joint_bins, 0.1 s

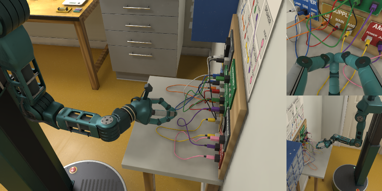R joints 19 -13 106 84 -69 34, 494 41 94, 90 20 -37, 8 -95 -31, 0, tips 0 -8 151, 7 4 151, -7 4 151. Torso joints 703. Camera 447 -539 746, -6 72 -69, 100 3 -6

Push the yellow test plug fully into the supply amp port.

128 128 128 128 128 128 5 128 128 128 128 128 128 128 128 128 128
